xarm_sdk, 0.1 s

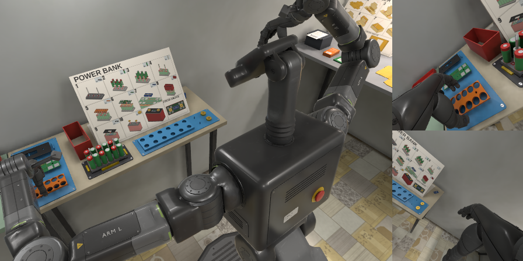R 359 -298 339, 0 0 -100, 100 0 0, 96, tips 15 -12 123, 21 106 124, 4 106 125, -13 107 122, -28 104 102. L 516 551 44, 2 0 -100, -100 0 -2, 67, tips 15 -5 124, 23 -88 125, 6 -88 125, -10 -40 66, -21 -39 60. Base. Camera -220 412 761, 62 -40 -67, -56 -83 -2
right.set_servo_cartesian([359.4, -297.6, 339.4, -179.9, -0.1, 90.0])
right.set_gripper_position(850)
right.move_thumb(14.9, -12.0, 123.1)
right.move_index(21.1, 105.7, 124.2)
right.move_middle(4.0, 106.3, 125.3)
right.move_ring(-12.5, 106.7, 121.6)
right.move_little(-28.1, 104.4, 102.2)
left.set_servo_cartesian([515.8, 551.3, 43.6, -178.7, 0.0, -89.7])
left.set_gripper_position(597)
left.move_thumb(14.9, -5.4, 124.3)
left.move_index(23.4, -87.8, 125.3)
left.move_middle(5.9, -87.8, 125.3)
left.move_ring(-9.9, -40.0, 66.4)
left.move_little(-21.4, -39.0, 60.0)
base.move(0.0, 0.0, 0.0)

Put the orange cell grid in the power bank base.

right.set_servo_cartesian([359.4, -297.7, 339.4, -179.9, -0.2, 90.0])
left.set_servo_cartesian([516.3, 551.9, 40.3, -178.8, 0.1, -89.7])
left.set_gripper_position(595)
left.move_thumb(14.8, -5.3, 124.3)
left.move_index(23.4, -87.9, 125.3)
left.move_middle(6.0, -87.3, 125.3)
left.move_ring(-9.9, -40.0, 66.6)
left.move_little(-20.9, -39.8, 59.5)
